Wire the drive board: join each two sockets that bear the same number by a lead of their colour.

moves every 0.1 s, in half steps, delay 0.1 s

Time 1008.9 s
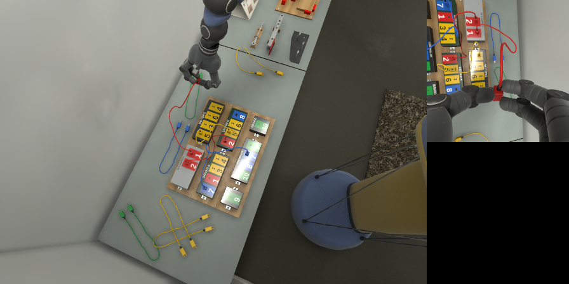C571 R476701375473596492415480549007t500484659i515513660m485513660e584603449

R480444404479496508500e488506490
R485454399477496509500e488510490
R493466395477496509500e488514490
R500480390478496511500e488524490
R505492387478496511500t500518489m500484490e488530490
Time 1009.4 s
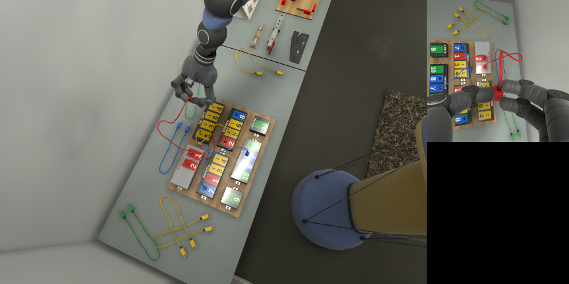C571 R472690349467591474415483549007t500484659i515513660m485513660e580603446

R512510387480496510500e491544496
R516520389478496511500e490548492
R519536394480498510500
R522550400479498508500
R522564408479496508500
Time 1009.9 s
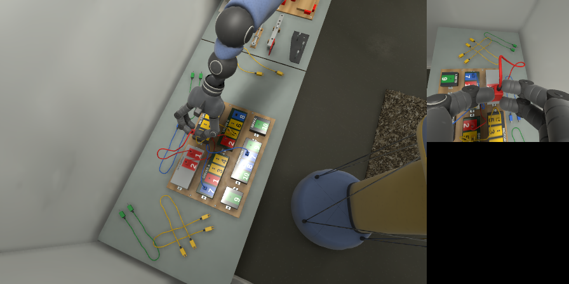C571 R476695321461582458415485550007t500484659i515513660m485513660e577612442

R520578420480496510500e504582497
R518592439480496510500e513584503
R517602454482498510500e517590503
R514608471484498509500e524592505
R514614481484498509500e527592505
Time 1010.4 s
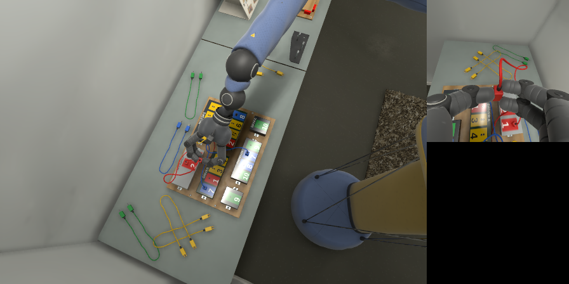C571 R480717304458571444414488550007t500484659i515513660m485513660e576631441

R511616492483498508500e532588506
R511618496485498507500e528586498
R511618496487498507500e525584493
R509614496489500506500e522582487
R509604496491500506500e517572484
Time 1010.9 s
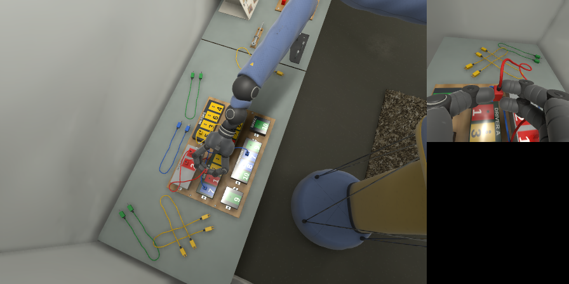C571 R482746301456561435413490549007t500484659i515513660m485513660e582652440

R509590496495500505500e513558483
R508566498t500519488i500483491m500483491e507540486
R506546499
R504522499
R504506497
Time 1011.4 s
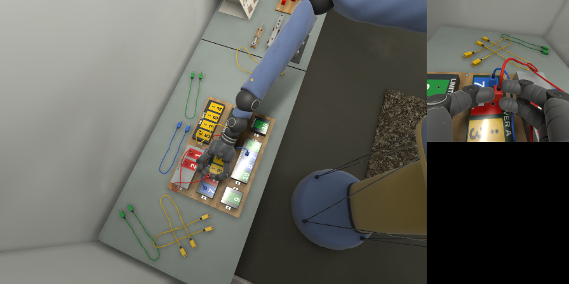C571 R484764301454558433414489549006t500484659i515513661m485513661e584665436

hold
R502498498
hold
hold
R504504499
R504512499498498500500
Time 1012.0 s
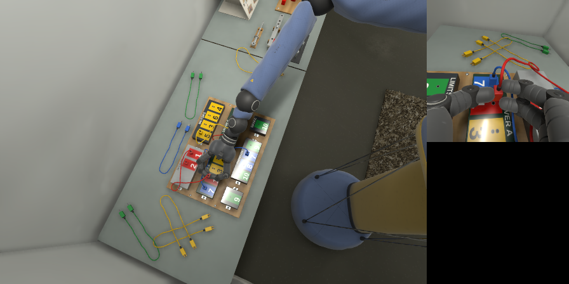C571 R483765301454558433414489549006t500484659i515513661m485513661e584666436

R506518499
R504516499
R504508499
hold
hold
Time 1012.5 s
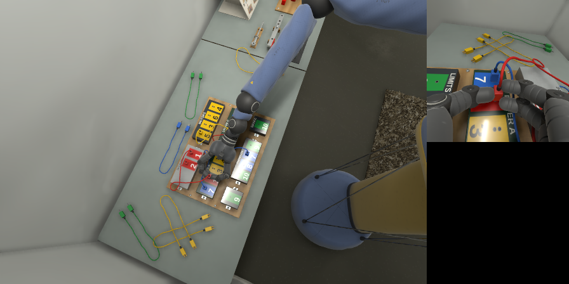C571 R484768301455558432413490549006t500484659i515513661m485513661e585668435

hold
R504498497
R504500497500502500500
R502502498
R500502498
R500502498
